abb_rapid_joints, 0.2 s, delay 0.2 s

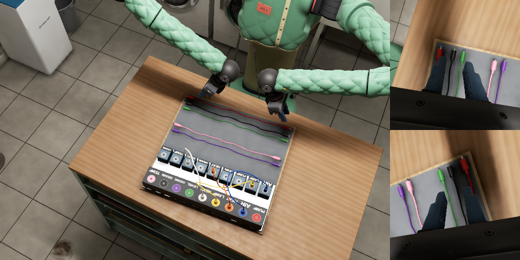R joints 118 33 -125 130 94 -90 7, 561 -171 124, 2 -48 -88, -99 12 -9, 27. L joints 112 39 -115 130 94 -99 -4, 568 186 152, 0 46 -89, 100 0 1, 27. Torso joints 657. Base. Camera 1513 183 1541, -47 -19 -86, -37 93 -1
T_ROB_R: MoveAbsJ [118.1,32.7,-125.2,130.2,94.5,-89.6,7.2], vmax, fine, tool0;
T_ROB_R: g_MoveTo 27.3;
T_ROB_L: MoveAbsJ [111.8,39.5,-114.6,129.8,93.9,-99.0,-3.6], vmax, fine, tool0;
T_ROB_L: g_MoveTo 27.2;
Set_torso [656.9];
Set_base [0.0,0.0,0.0];

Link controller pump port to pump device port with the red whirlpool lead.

T_ROB_R: MoveAbsJ [115.5,32.1,-130.4,132.2,90.5,-92.6,3.1], vmax, fine, tool0;
T_ROB_L: MoveAbsJ [107.4,33.3,-120.1,130.9,90.2,-101.0,4.3], vmax, fine, tool0;
